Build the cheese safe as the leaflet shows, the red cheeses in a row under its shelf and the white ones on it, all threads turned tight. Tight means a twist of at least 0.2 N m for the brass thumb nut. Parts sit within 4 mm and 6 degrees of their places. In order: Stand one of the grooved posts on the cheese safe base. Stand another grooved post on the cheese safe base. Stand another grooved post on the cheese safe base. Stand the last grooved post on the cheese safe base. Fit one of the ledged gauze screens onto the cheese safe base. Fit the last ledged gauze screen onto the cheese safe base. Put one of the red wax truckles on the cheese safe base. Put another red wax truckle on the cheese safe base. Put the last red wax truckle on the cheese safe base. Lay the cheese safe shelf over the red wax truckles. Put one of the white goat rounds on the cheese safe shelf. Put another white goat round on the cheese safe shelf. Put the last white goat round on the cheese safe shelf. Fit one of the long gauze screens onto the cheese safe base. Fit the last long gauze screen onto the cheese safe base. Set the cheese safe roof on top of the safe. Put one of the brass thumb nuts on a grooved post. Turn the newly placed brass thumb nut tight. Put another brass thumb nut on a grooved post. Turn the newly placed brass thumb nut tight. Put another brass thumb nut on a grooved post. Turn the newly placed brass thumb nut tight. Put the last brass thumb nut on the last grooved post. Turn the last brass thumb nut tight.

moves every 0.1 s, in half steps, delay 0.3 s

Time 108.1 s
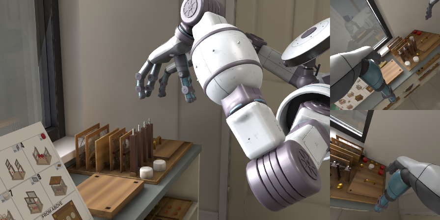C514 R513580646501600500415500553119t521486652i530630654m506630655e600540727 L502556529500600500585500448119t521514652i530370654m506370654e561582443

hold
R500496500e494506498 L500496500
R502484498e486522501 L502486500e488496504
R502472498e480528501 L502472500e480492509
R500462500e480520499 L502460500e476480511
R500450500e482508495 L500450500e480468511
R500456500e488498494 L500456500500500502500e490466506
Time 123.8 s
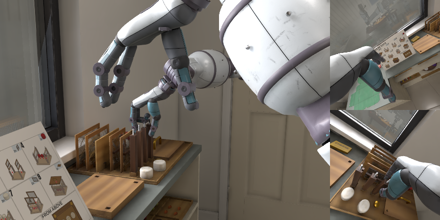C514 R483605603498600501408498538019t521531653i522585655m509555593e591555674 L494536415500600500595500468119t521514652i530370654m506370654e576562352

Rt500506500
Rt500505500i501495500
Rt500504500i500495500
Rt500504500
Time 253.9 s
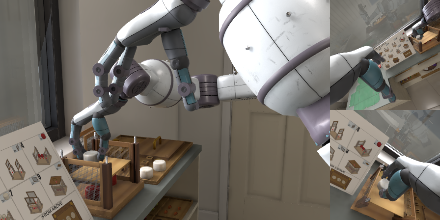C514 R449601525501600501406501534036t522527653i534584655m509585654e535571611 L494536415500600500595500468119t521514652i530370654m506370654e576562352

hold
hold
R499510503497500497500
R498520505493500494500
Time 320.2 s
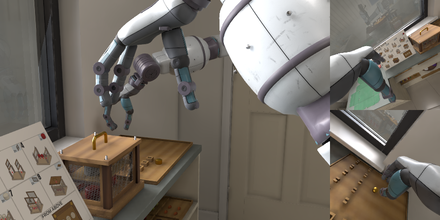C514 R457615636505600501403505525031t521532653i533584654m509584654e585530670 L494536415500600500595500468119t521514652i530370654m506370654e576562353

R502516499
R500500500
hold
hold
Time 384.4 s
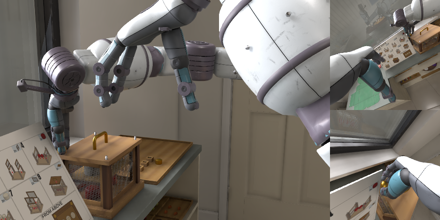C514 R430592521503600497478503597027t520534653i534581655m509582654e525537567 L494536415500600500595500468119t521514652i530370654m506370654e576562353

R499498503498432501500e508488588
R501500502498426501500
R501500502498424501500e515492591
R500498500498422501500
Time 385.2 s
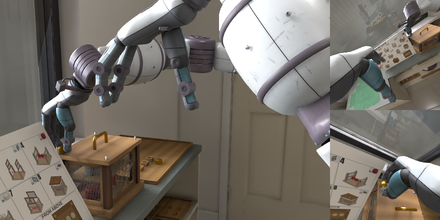C514 R430591521504600500415504553027t521534653i533582655m509582654e528534594 L494536415500600500595500468119t521514652i530370654m506370654e576562353

Rt500499500i500501500m500496500
R500502500497510499500m500496500
R500502500497534499500t500504499i500499500m500500499
R499502498500554500500t500509498i500497499m500500499e488486455
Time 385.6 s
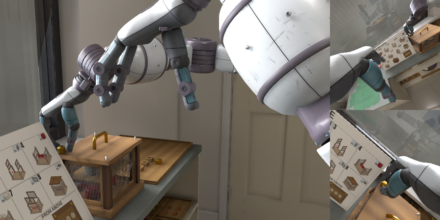C514 R430592521504600501401504514020t521537653i534577654m509578654e531537604 L494536415500600500595500468119t521514652i530370654m506370654e576562353

R499500498500568500500t501510498m500500499
R501498497502576499500i499496499m500498499
R499500498502578499500t502508498m500496499e482496414
R499500498503578501500
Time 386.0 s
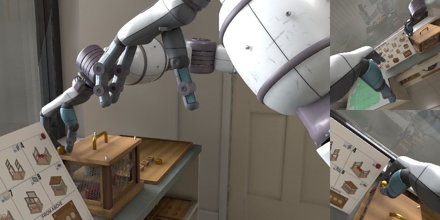C514 R430592521505600499409505541018t520539653i534577654m509578654e529536597 L494536415500600500595500468119t521514652i530370654m506370654e576562353

R499498498504578500500t503508498i499495499
R499498498504568498500
R499500498502556499500t502507498i499496499m500497499e496502422
R500498500502536499500t501503499i500498499m500499499
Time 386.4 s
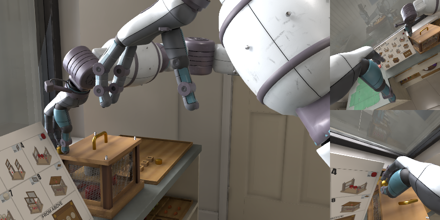C514 R430592521503600496440505580017t520539653i534578654m509577654e526536584 L494536415500600500595500468119t521514652i530370654m506370654e576562353

R500496500t499500500i500501500m500501500
R502496499502490499500t499500500
R500494500501468502500t500499500i500501500m500501500
R501496502500448500500i500501500m500501500
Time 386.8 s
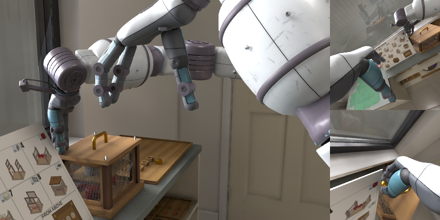C514 R430592521503600497477504597018t521539653i534578654m509577654e525537568 L494536415500600500595500468119t521514652i530370654m506370654e576562353

R499498503500432500500t500498500i500502500m500502500
R501498502498424501500t500498500m500503500e513486596
R501498502498422501500m500502500
R501498502497422499500
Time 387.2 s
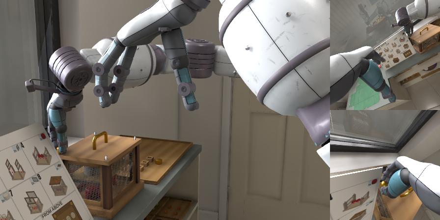C514 R430591521504600498451503587021t520537653i534579655m509579654e525536580 L494536415500600500595500468119t521514652i530370654m506370654e576562353

R500500500497424499500t501501500i500499500e520508580
R500504500498432501500t501505500i500496500m500497500
R500504500498444501500i500495500m500496500
R498506501497464499500t501504500i500495500m500496500
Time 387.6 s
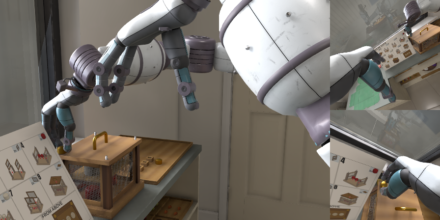C514 R430591521505600500415504552025t520535653i534581655m509581654e528535594 L494536415500600500595500468119t521514652i530370654m506370654e576563353

R498502501t501500500i500499500m500501500
R500502500498512501500t500504499i499498499m500500499
R500502500498534501500t500508498i499497499m500498499e494490479
R499502498500552500500t500510498i499496499m500496499
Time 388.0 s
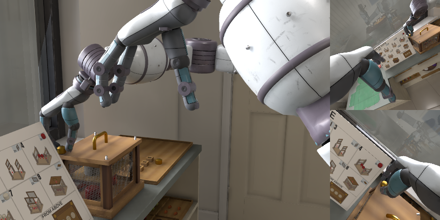C514 R430592521505600501401504513019t522538654i534577655m509578654e531537604 L494536415500600500595500468119t521514652i530370654m506370654e576562353

R498502501500568500500t501507498i500497499m500497499
R499500498500576500500e482490423
R499502498502578499500t502507498i499497499m500497499
R499500498502578499500t502508498i499497499m500497499
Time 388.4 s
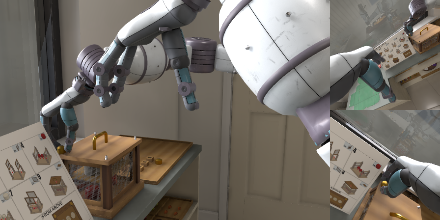C514 R430592521504600499409504541018t520540653i534577655m509579654e528536597 L494536415500600500595500468119t521514652i530370654m506370654e576562353

R500500500502576499500i499496499e484506403
R500500500504568498500
R502500499504556498500
R502500499502536499500
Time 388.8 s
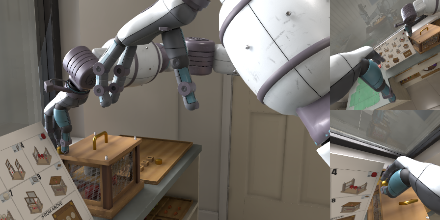C514 R430592521503600496446505584018t521540653i534577654m509579654e525536579 L494536415500600500595500468119t521514652i530370654m506370654e576562353

hold
hold
hold
Rt502507498i499497499
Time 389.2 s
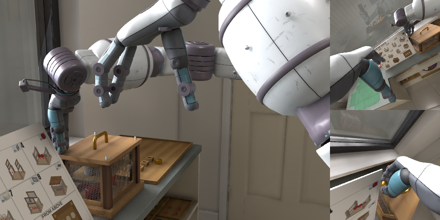C514 R430592521503600496478504597018t521540653i534577654m509579654e525538568 L494536415500600500595500468119t521514652i530370654m506370654e576562353

R500498500500498500500t501503499i500499499m500499499
R500496500500482500500t500499500i500501500m500501500
R500494500500460500500e504484552
R501494502500440500500t500499500m500501500
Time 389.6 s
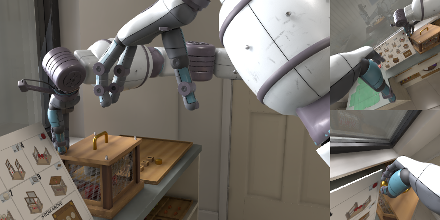C514 R430592521503600497477504597018t521540653i534577654m509579654e525538568 L494536415500600500595500468119t521514652i530370654m506370654e576562353

R501496502500430500500t500499500i500501500m500501500
R501500502498424501500t500498500i500502500m500502500e511494591
R500500500498422501500t500498500i500502500
R501500502497422499500m500501500e518502586
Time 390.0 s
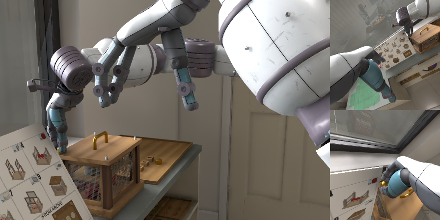C514 R430591521504600498447503585021t521538653i534578654m509580654e526535582 L494536415500600500595500468119t521514652i530370654m506370654e576562353

R501502502497426499500t501501500i500498500m500499500
R501502502498436501500t501505500i500495500m500496500
R500506500496448502500e513512549
R500504500496470502500t500499500i500495500m500496500
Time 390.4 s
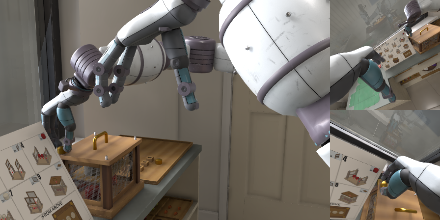C514 R430591521505600500410504543024t521536653i534580654m509582654e529535599 L494536415500600500595500468119t521514652i530370654m506370654e576562353

R500504500497494499500t500500499i499499500m500501501
R500504500499518498500t500504499i499498499m499500500
R499502498500538500500t501509498i499497499m500499499
R499502498500558500500t501510498m500497498
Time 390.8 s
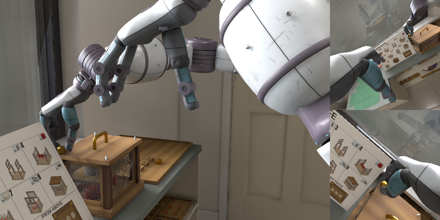C514 R430592521504600501401504514019t522537653i534576655m509578654e531537605 L494536415500600500595500468119t521514652i530370654m506370654e576562353

R499500498500572500500i499496499e484488433
R499500498502576499500
R500500500502578499500
R500500500502578499500m500496499e483502405
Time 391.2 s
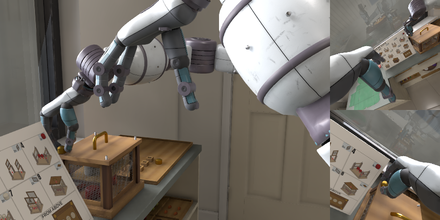C514 R430592521504600499408505539018t521539653i534576655m509579654e529536599 L494536415500600500595500468119t521514652i530370654m506370654e576562353

R500500500502576499500
R499500498504564498500
R500500500504550498500t502506499i500497499m500497499
R500500500502530499500t501502500i500499500m500499500
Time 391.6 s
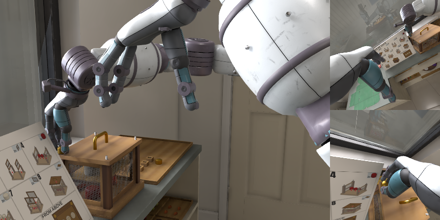C514 R430592521503600496449505586018t520539653i534576655m509579654e525536577 L494536415500600500595500468119t521514652i530370654m506370654e576562353

R500498500502508499500t500499500i500501500m500501500
R503496501503482501500
R503496501501460502500t500499500i500501500m500501500e500484554
R501496502500440500500t500499500i500501500m500501500
